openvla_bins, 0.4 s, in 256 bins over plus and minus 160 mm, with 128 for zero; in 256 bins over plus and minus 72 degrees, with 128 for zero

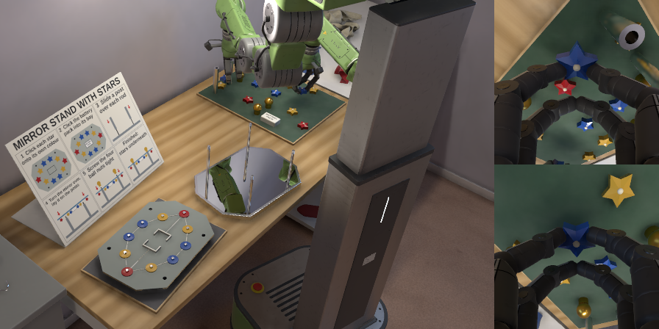R 184 -271 2066, -13 70 70, -88 25 -41, 17, tips 18 -16 146, 18 16 146, -18 6 142, -18 -6 142. L -48 -304 2041, 1 76 65, -12 -65 75, 16, tips 18 16 146, 18 -17 146, -18 -5 142, -18 6 142. Base. Camera 1172, 8 -77 -64

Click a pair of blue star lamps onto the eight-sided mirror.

50 117 107 128 126 127 3 128 133 126 128 121 123 128 122 124 128 134 124 110 119 76 128 126 126 2 128 119 122 128 139 118 128 139 119 128 117 119 128 128 128
